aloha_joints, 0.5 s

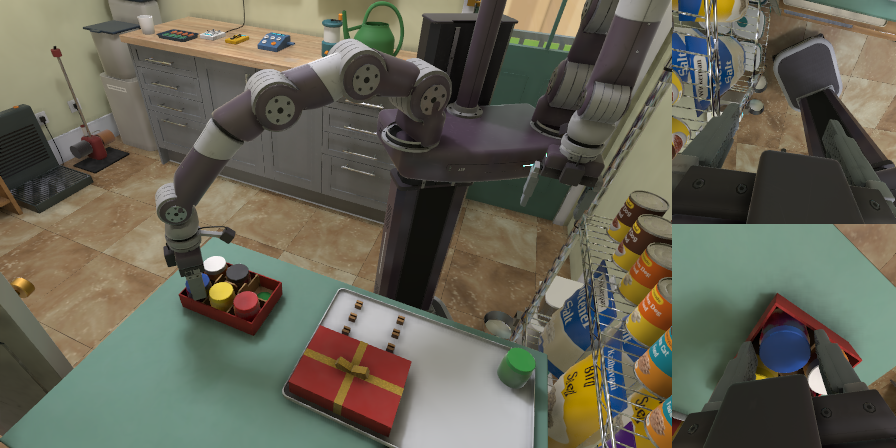R joints 78 71 20 47 0 42 0, 165 -694 69, 0 0 -100, -98 -20 0, 65. L joints -32 7 15 140 0 18 -3, 252 68 277, -1 0 -100, -56 -83 0, 94. Torso joints 835. Base. Camera 794 -519 738, -75 17 -64, 19 98 4
[-0.553, 0.130, 0.268, 2.444, 0.006, 0.305, -0.048, 1.00, 1.366, 1.239, 0.351, 0.822, -0.002, 0.729, 0.002, 0.69, 0.835, 0.000, 0.000, 0.000]

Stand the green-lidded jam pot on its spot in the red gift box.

[-0.552, 0.130, 0.268, 2.444, 0.006, 0.306, -0.049, 1.00, 1.304, 0.951, 0.491, 1.080, -0.003, 0.617, 0.064, 0.69, 0.835, 0.000, 0.000, 0.000]
